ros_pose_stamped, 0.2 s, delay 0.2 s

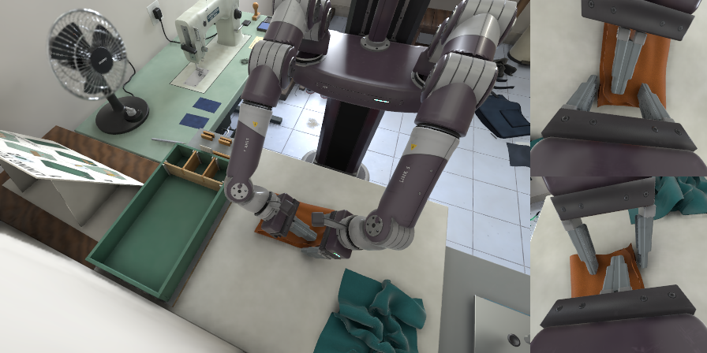R 567 3 22, 0 81 -58, 100 0 -1, 0. L 565 14 20, -5 -53 -85, -100 1 5, 73. Base. Camera 814 15 657, -49 -25 -84, -39 92 -4
right_pose: {position: {x: 0.5669, y: 0.0033, z: 0.0217}, orientation: {x: -0.632, y: -0.626, z: -0.321, w: 0.326}}
right_gripper: {position: 0.0000}
left_pose: {position: {x: 0.5651, y: 0.0142, z: 0.0196}, orientation: {x: 0.680, y: -0.679, z: 0.176, w: 0.212}}
left_gripper: {position: 0.0734}
base: {forward: 0.0000, left: 0.0000, turn_left: 0.000}

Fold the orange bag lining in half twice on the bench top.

right_pose: {position: {x: 0.5670, y: 0.0034, z: 0.0187}, orientation: {x: -0.633, y: -0.626, z: -0.319, w: 0.325}}
right_gripper: {position: 0.0004}
left_pose: {position: {x: 0.5541, y: 0.0138, z: 0.0157}, orientation: {x: 0.681, y: -0.679, z: 0.172, w: 0.213}}
left_gripper: {position: 0.0737}
base: {forward: -0.0001, left: 0.0000, turn_left: 0.000}
